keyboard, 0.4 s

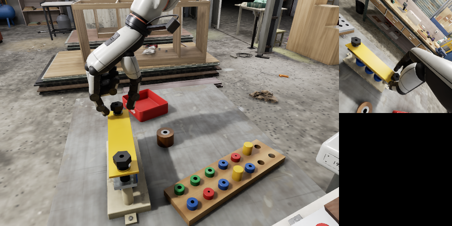R -137 286 513, 1 100 1, -91 1 -41, 25, tips 21 34 176, 21 99 178, 9 62 105, -14 57 94, -30 55 85. Base. Camera 1284, 0 52 86, 100 1 0

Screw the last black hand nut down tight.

> a7 w7 x1
